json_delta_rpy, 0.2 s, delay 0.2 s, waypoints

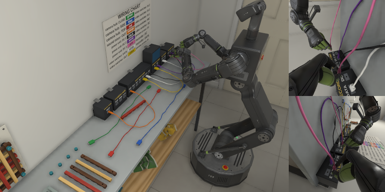R 602 -298 923, 83 4 -55, -5 100 1, 1, tips 16 35 124, 16 57 126, 7 46 63, -10 43 56, -22 42 51. L 601 -141 923, 84 1 -54, -1 100 0, 0, tips 15 -38 123, 16 -59 125, 6 -45 62, -10 -43 56, -22 -42 51. Base. Camera -129 1506 1911, 41 -67 -62, -86 -51 -1

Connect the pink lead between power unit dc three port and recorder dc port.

{"right": {"position": {"x": 7.3, "y": 0.4, "z": -18.6}, "rotation": {"roll": 0.0, "pitch": 0.2, "yaw": -0.2}, "grip": 0.00, "thumb": {"thumb_x": 1.4, "thumb_y": 11.7, "thumb_z": -3.2}, "index": {"index_x": 2.2, "index_y": -10.8, "index_z": -3.7}, "middle": {"middle_x": -0.1, "middle_y": -0.8, "middle_z": 0.2}, "ring": {"ring_x": -0.5, "ring_y": 0.5, "ring_z": -0.7}, "little": {"little_x": 0.4, "little_y": -0.1, "little_z": 0.0}}, "left": {"position": {"x": 6.5, "y": -0.1, "z": -18.4}, "rotation": {"roll": -0.1, "pitch": 0.3, "yaw": 0.2}, "thumb": {"thumb_x": 1.9, "thumb_y": -9.1, "thumb_z": -3.0}, "index": {"index_x": 1.4, "index_y": 8.3, "index_z": -3.0}, "middle": {"middle_x": -0.1, "middle_y": 0.1, "middle_z": 0.8}, "ring": {"ring_x": -0.1, "ring_y": -0.3, "ring_z": -0.3}, "little": {"little_x": 0.8, "little_y": 1.0, "little_z": 0.9}}, "base": {"forward": 0.1, "left": -0.6, "turn_left": 0.0}}
